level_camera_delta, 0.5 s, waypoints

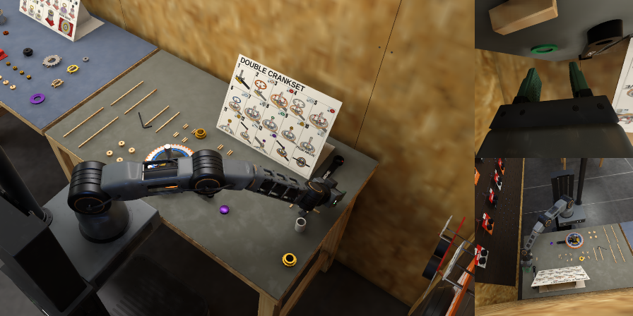R 325 1227 855, 58 61 53, -68 1 74, 50. Base. Camera 1273, 0 78 63, 100 0 0

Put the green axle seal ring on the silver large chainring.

R502511495 B500500500
